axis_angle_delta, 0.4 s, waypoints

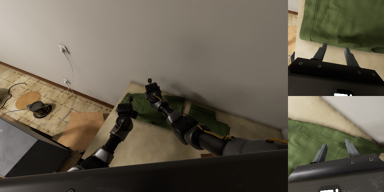R 645 -125 872, 39 -14 -91, 27 -93 26, 58. L 500 49 869, 32 -8 -94, -47 -88 -9, 57. Base. Head -5 55. Camera 122 -7 1629, 57 -5 -82, -9 -100 0

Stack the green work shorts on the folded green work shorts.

right position: 0.5 -1.6 -1.1; rotation: 0.32 0.02 -0.95 19.7
left position: -1.0 -4.9 -0.9; rotation: -0.19 0.98 0.04 3.4
